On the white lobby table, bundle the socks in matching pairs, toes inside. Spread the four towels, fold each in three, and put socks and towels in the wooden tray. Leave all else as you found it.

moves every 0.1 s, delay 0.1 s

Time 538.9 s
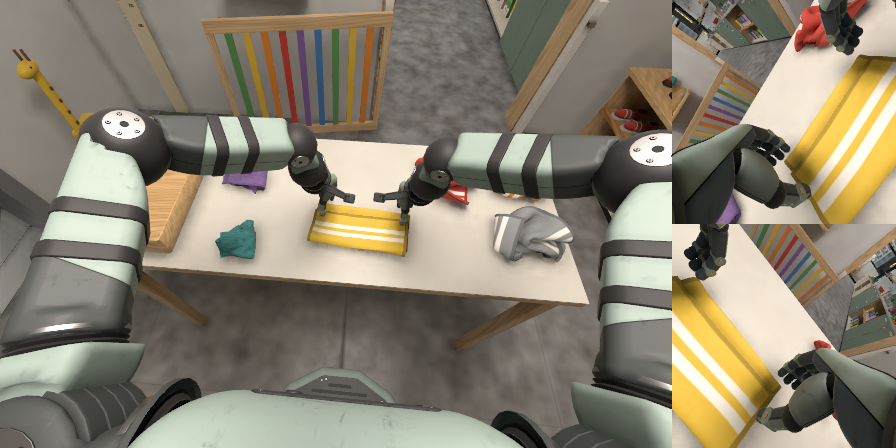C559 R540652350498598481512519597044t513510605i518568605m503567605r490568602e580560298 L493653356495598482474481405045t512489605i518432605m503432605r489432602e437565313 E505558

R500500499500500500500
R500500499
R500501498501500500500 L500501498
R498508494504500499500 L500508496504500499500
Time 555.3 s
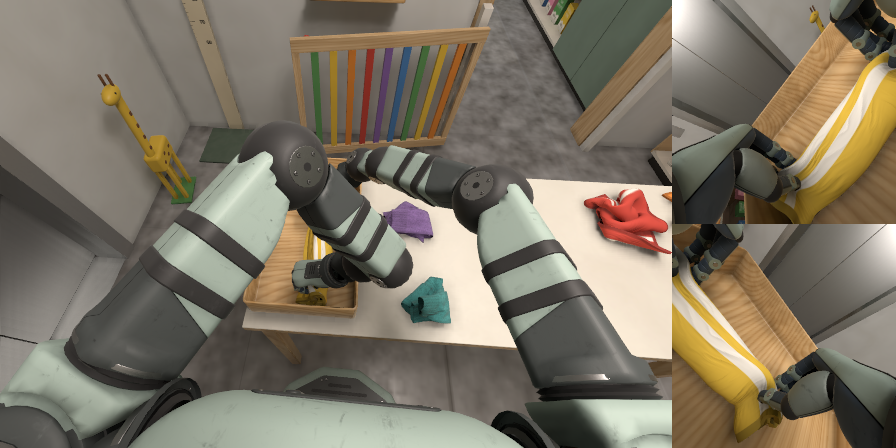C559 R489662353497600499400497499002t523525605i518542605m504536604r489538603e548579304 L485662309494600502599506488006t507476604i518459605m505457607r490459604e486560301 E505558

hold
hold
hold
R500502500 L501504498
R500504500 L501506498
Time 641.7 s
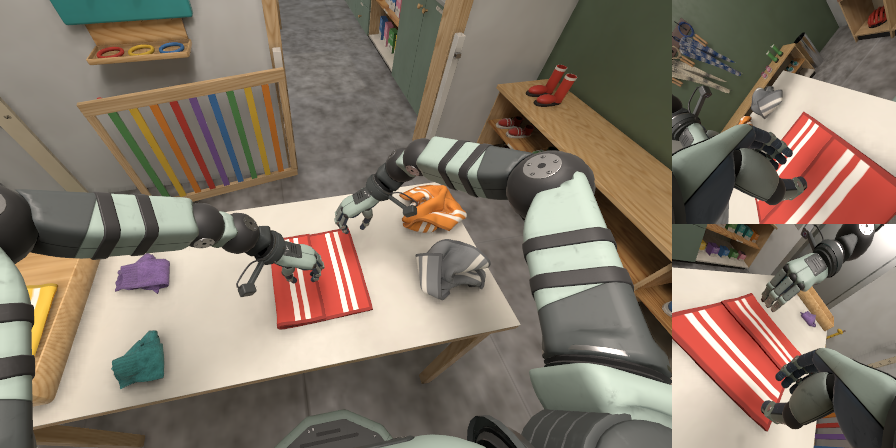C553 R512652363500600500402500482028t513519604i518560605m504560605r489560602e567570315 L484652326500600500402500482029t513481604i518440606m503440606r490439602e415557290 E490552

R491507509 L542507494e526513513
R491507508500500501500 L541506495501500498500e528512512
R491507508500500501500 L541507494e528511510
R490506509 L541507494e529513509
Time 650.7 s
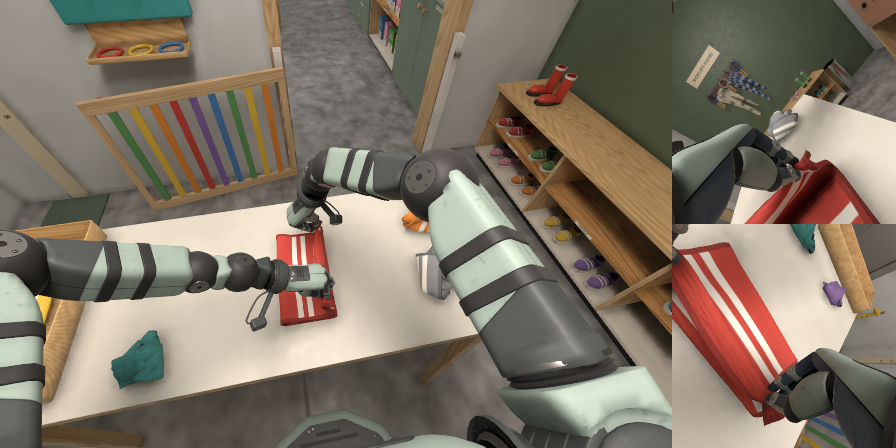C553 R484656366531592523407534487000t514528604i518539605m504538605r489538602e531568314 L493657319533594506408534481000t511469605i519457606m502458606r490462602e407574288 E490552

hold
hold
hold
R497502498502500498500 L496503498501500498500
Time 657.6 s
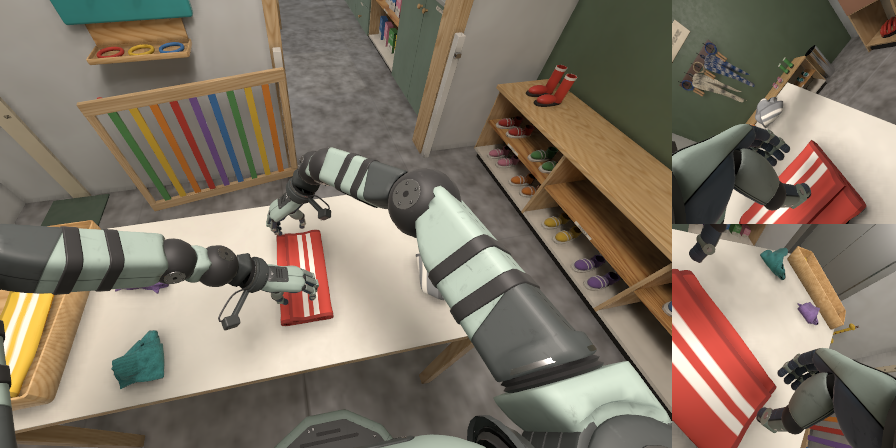C552 R472655364511599509402512483044t513511604i518567605m503568605r490568602e529576313 L479656317514599503403514481044t513489604i518432605m503433605r489432602e405563285 E490552

R500517495496510506500t500503500i500498500m500499500 L497518500499502503500t500497500i500502500m500501500
R499517494496510506500t500498500i499500500m500499500 L497518499500503503500t500502500
R499515494497508506500i499500500 L498517498500503503500
R500510495498505504500 L498511498
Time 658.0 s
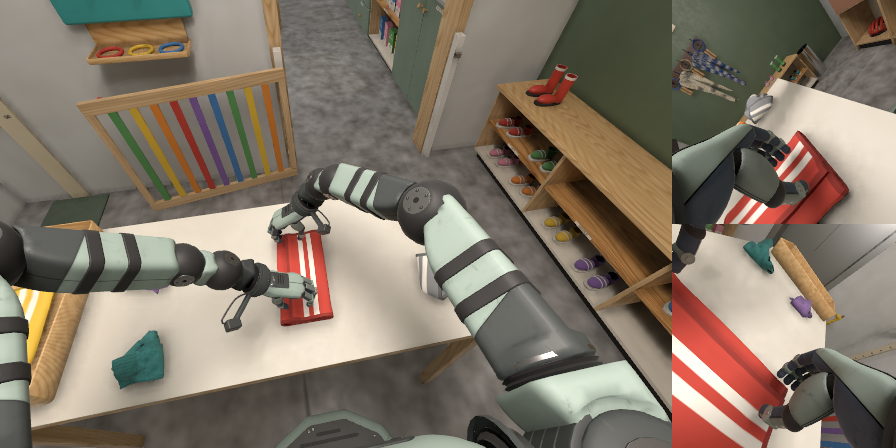C553 R471663362503600502400503496039t513514604i518565605m503567605r490567602e533582314 L477664316510599501402510484039t513486604i517434605m503434605r490434602e407566287 E490552

L500503499500500501500
Ri501500500
hold
hold
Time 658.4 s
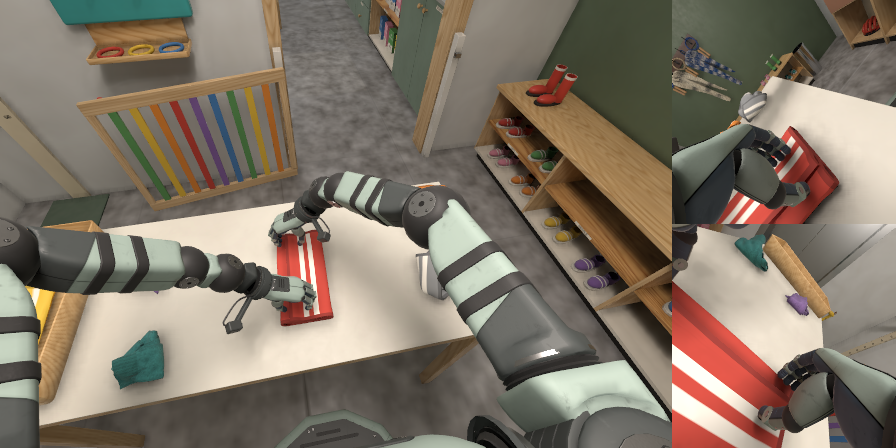C553 R470666361500600500400500500040t513513604i518566605m503566605r490567602e535584314 L476667316508600501401508485041t512487604i517435605m503434605r490434602e409568288 E490552

R501499499
L500500499
hold
L500499499
hold
L500499499
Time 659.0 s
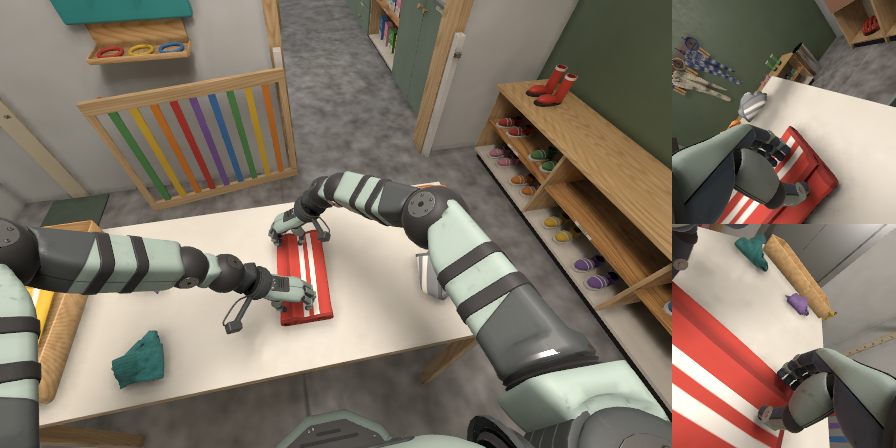C553 R470666361500600500400500500040t513513604i518566605m503566605r490567602e535584314 L476667316508600501401508485041t512487604i517435605m503434605r490434602e408568288 E490552

hold
R501500498 L500501499
R501503498 L501504499
R501506499 L501506499
R501506499 L501506500
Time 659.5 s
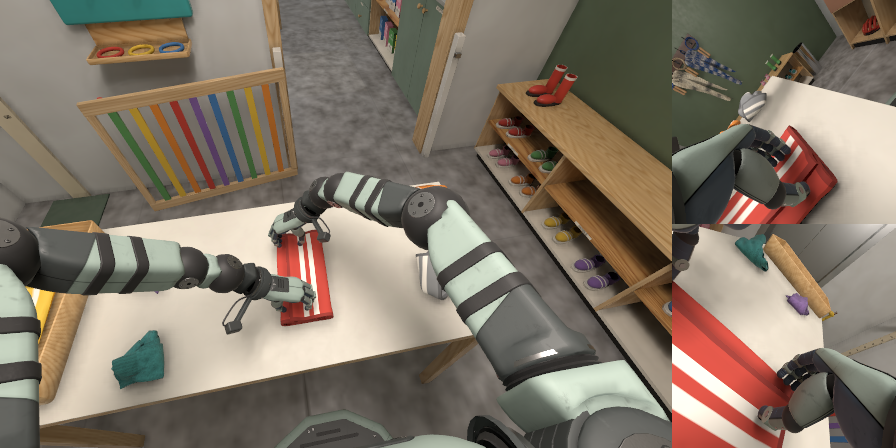C553 R470666361500600500400500500040t513513604i518566605m503566605r490567602e535585314 L476667316508600501401508485041t512487604i517435605m503434605r490434602e409568288 E490552

R501505499 L500506500
R501505498 L501506499
R501506498 L501506498
R501506498 L501506499
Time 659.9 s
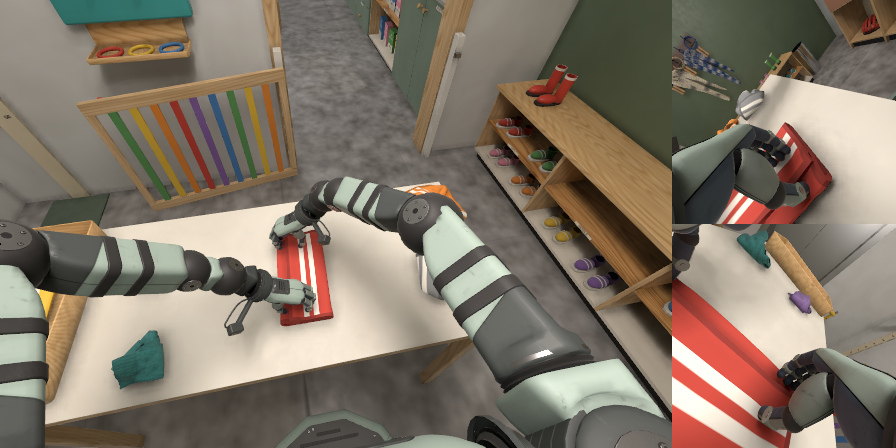C553 R470669361500600500400500500040t513513604i518566605m503566605r490567602e533587313 L476670316508600501401508485041t512487604i517435605m503434605r490434602e409571289 E490552

R501505498 L500505499i500499500
hold
L500503499t501499501
Rt500501501
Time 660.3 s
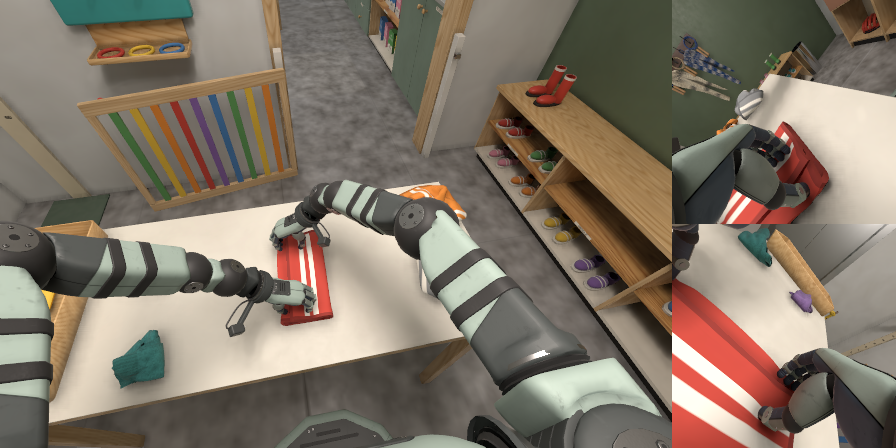C552 R470671362500600500400500500041t512512604i518565605m503566605r490567602e532589314 L476672317508600501401508485041t512488604i517435605m503434605r490434602e410572290 E490552

Ri499501500 Lt501499501
Rt500504500i500497500m500497500r500497500 Lt500496500i500503500m500503500r500504500
Rt500505500i500495500m500495500r500495500 Lt500495499i500505500m500505500r500505500
Lr500505500
Rt500505500i500495500m500495500r500495500 Lt501495500i500504500m500505500r500506500
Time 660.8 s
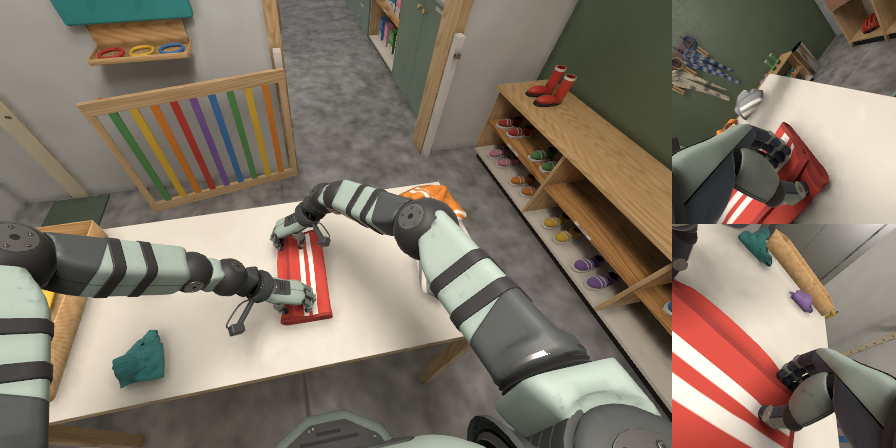C552 R470671362500600500400500500036t512514605i518563605m503563605r490563602e532589314 L476671317508600501401508485036t512485604i517437605m503437605r490437603e410572290 E490552

Rt500505500i500495500m500495500r500495500 Li500504500m500505500r500506500
Rt500505500i500495500m500495500r500495500 Lt501496500i500504500r500506500
Rt500506500i500495500m500495500r500495500 Lt501496500i500504500m500505500r500506500
Rt500506500i500495500m500495500r500495500 Lt500495500i500504500m500505500r500506500
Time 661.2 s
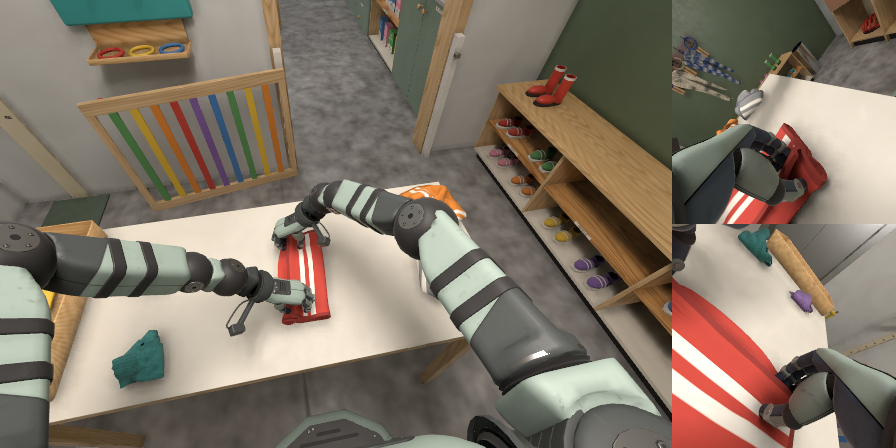C552 R470671362500600500400500500030t513515605i518558605m503557605r490558602e532589314 L476671317508600501401508485029t512482604i517441605m503441605r490443603e410572290 E490552

Rt500507500i500495500m500495500r500495500 Li500504500m500505500r500506499
Rt500507499i500495500m500495500r500495500 Lt500496500i500505500m500505500r500506499
Rt500508499i500494500m500495500r500495500 Lt501495500i500505500m500505500r500506500
Rt500508499i500494500m500495500r500495500 Lt501495500i500505500m500505500r500505500
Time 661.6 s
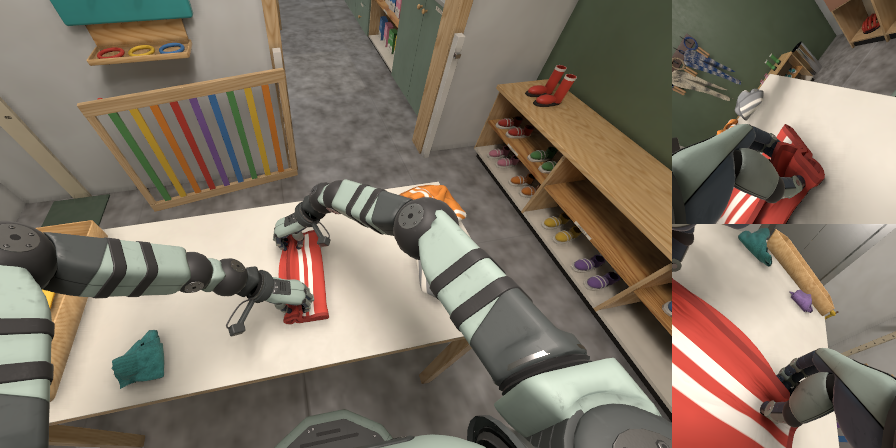C552 R470671362500600500400500500021t513519605i518553606m503552605r490552602e532589313 L476671317508600502401509485021t512479604i517444605m503446605r489450602e409572290 E490552

Ri500494500m500495500r500495500 Lt501495500i500505500m500505500r500505500
Rt500502500i500493500m500494500r500494500 Lt501494500i500506500m500506500r500506500
Ri500492499m500494499r500494500 Lt501493500i500507500m500506500r500506500
Ri500491498m500494499r500494500 Lt501492499i500507499m500507499r500506499
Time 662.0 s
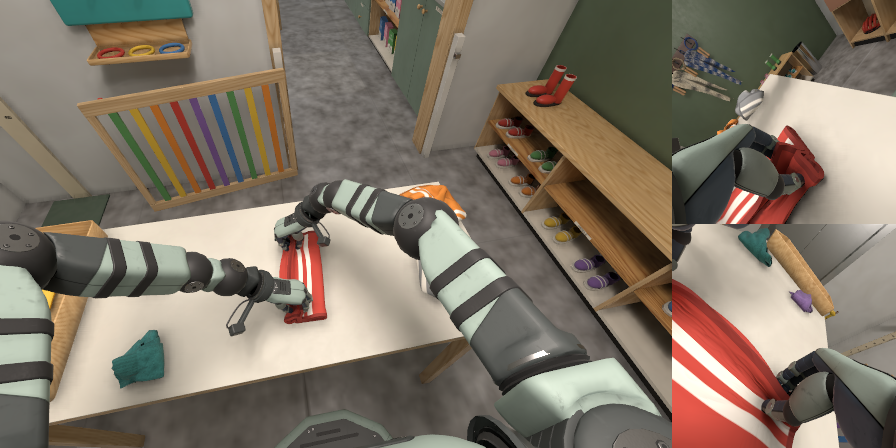C552 R470671362500600500400500500014t513520605i518547607m503547606r490546603e532589314 L476671317509600502401509485015t512477605i517448606m503450606r489456603e409572290 E490552

Ri500492497m500493499r500494499 Lt501497499i500509499m501502499r500505499
Rr500495499 Lt501488497i500508498m501505498r501502499
Rt500506499i499498499m500498499 Lt502477493i500513495m501507497
Rt501518496i498493498m501497498 Lt504467486i499518491m501510495
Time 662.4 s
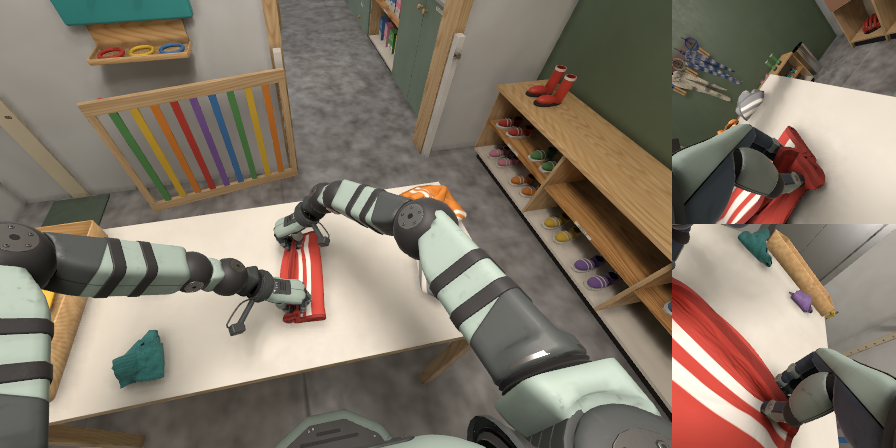C552 R470671362500600500400500500010t513518605i519541605m503542606r489540602e532589313 L477671317509600502401509485011t512475605i518452607m503452606r489459603e410572290 E490552

Rt502528491i498487495m501494496 Lt504467485i499518491m500510495
Rt504535486i498483492m501491495
Ri499482491r500499500 Lm500509496
Rt504532486m502491495 Li501518492
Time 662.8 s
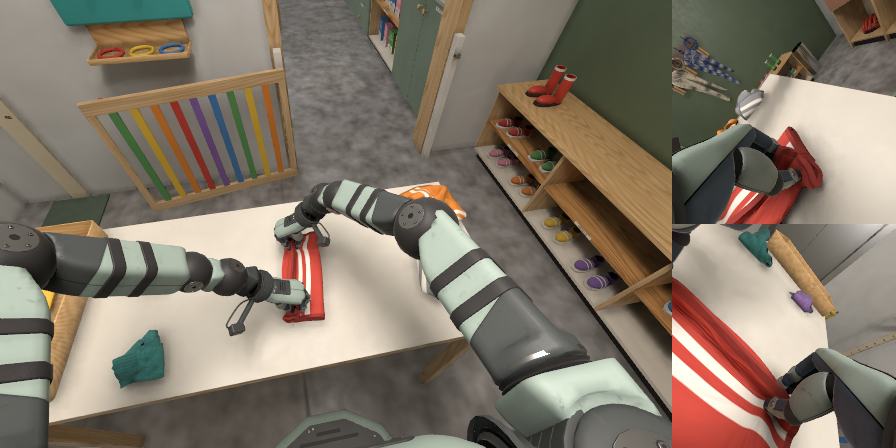C552 R470671362500600500400500500005t512523605i516541605m502541605r489539602e532589314 L476671317508600502401509485005t512471605i515453605m502454605r490458603e409572290 E490552

Rt504533486i499481490m503491495
Ri498481490m502490495 Lr500502499
Lm501509496
Rt504533486 Lt505469485
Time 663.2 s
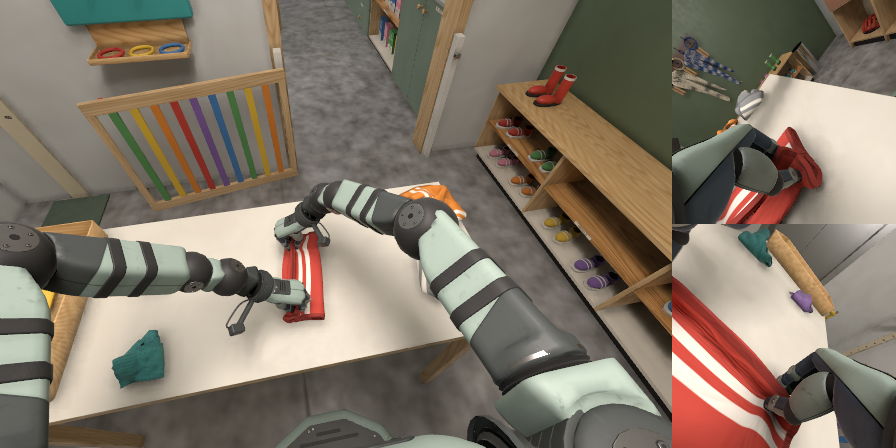C552 R470671362500600500400500500004t513524605i518541605m503541605r489539602e532589314 L476671317508600501401509485005t512471605i515453605m503454605r489458603e409572290 E490552

Li502519492
hold
Lm502509496r500503500
Lm502510496
R501501498 L499502498
R501495498 L499496497
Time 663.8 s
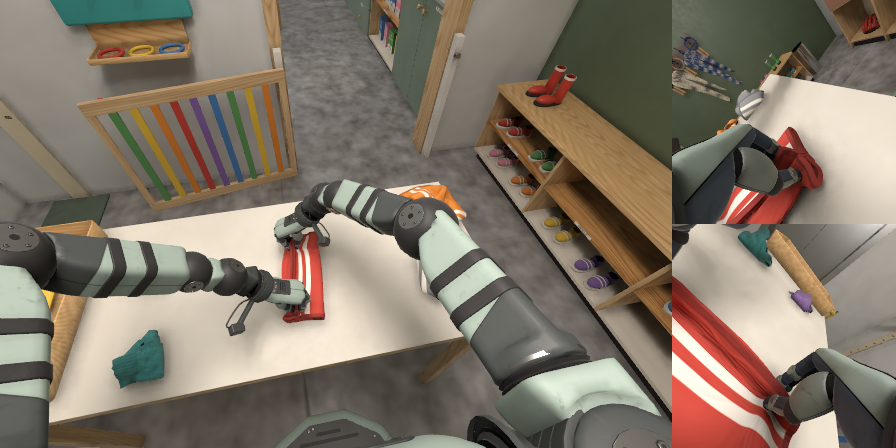C552 R470671362500600500400500500004t513524605i518541605m505541606r489539602e532589313 L476671317509600502401509485005t512471605i516454606m503455605r489459603e409572290 E490552

R502487498 L500489497
R502480498 L501482496t504468485i500519491e495489496
R503477496e511485503 L502478496m500509495
R504476496e510487504 L502476495
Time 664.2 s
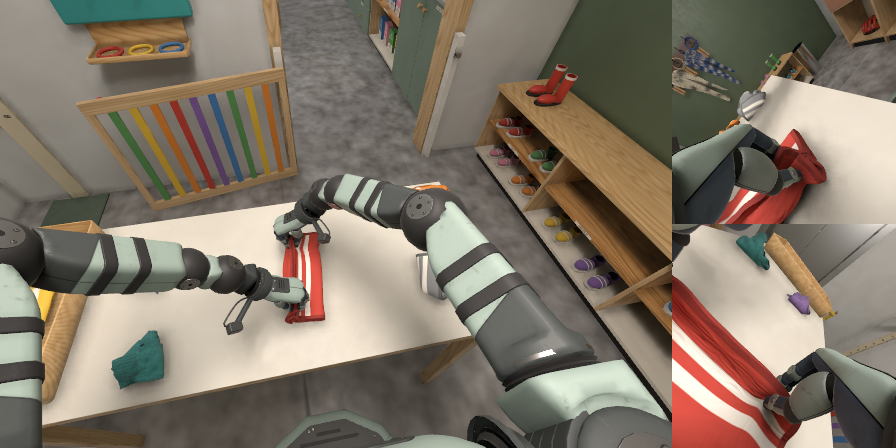C553 R470666361500600500400500500004t513524605i518541605m505541606r489539602e535584314 L476667316508600501401508485004t513471605i517454606m504455606r489459603e408568288 E490552

R503476496 L503477495r501502499
R503477496 L503478496t503468484m501510495
R503477497 L503478496
R503477497 L503477496
